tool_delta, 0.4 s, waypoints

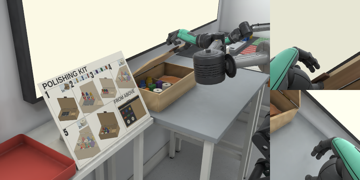R 430 534 1562, -15 98 9, -85 -18 49, 45, tips 15 17 124, 24 77 125, 6 77 125, -10 40 66, -21 39 59. L 174 396 1326, -58 70 41, 57 72 -40, 29, tips 15 -24 124, 24 -68 125, 6 -68 125, -10 -40 66, -22 -39 59. Base. Camera 1439, 0 42 91, 100 0 0

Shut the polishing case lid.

R500500500500500500501t500500500i500500500m500500500r500500500l500500500 L501535505503500500502t501500500i500498500m500498500r500500501l501500500 B500500500
